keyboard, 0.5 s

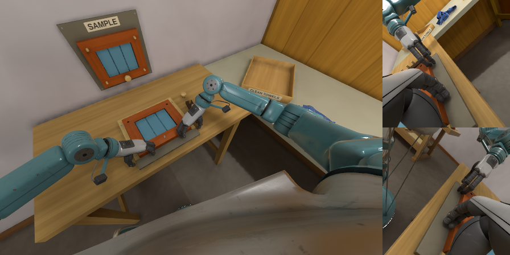R 0 513 341, -1 100 -1, -85 -1 -53, 68, tips 15 5 124, 21 88 125, 6 88 125. L -192 512 210, 1 100 -1, -80 0 -60, 66, tips 15 -6 125, 21 -87 125, 5 -87 125. Base. Camera 1403, 0 82 57, 100 0 0

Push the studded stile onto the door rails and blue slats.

R> d4 s8 x1 middle -2 -1 0 L> d6 f1 s7 x1 middle -2 0 0
